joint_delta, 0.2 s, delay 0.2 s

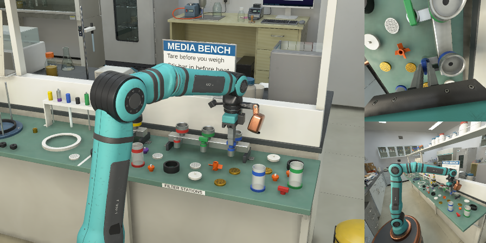R joints 20 8 98 0 74 71, 689 -235 93, 0 0 -100, 100 -3 0, 11. Camera -781 -561 796, 87 31 -38, 33 -94 -1

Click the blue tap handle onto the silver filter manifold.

R500506516501478500489
